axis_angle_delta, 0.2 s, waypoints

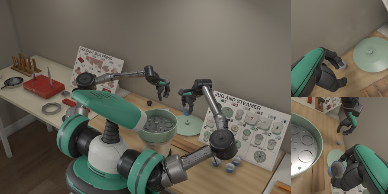R 548 -85 284, 0 0 -100, 52 85 0, 27, tips 15 17 124, 15 72 125, 6 45 63, -10 42 56, -22 42 51. L 655 134 217, -1 0 -100, -100 3 1, 30, tips 15 -24 125, 24 -69 125, 6 -69 125, -10 -40 66, -21 -39 60. Base. Camera -666 -752 1234, 67 51 -54, 60 -80 -2

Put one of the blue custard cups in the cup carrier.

right position: -3.6 3.6 1.4; rotation: 0.24 0.38 0.89 0.8; gripper: 1.2; thumb: 0.1 1.4 -0.2; index: 0.2 -1.3 -0.3; middle: 0.0 0.0 0.0; ring: 0.0 0.0 0.0; little: 0.0 0.0 0.0
left position: 3.9 1.8 -3.6; rotation: -0.14 -0.13 -0.98 2.5; thumb: 0.0 0.0 0.0; little: 0.0 0.0 0.0
base: 0.0 0.0 0.0
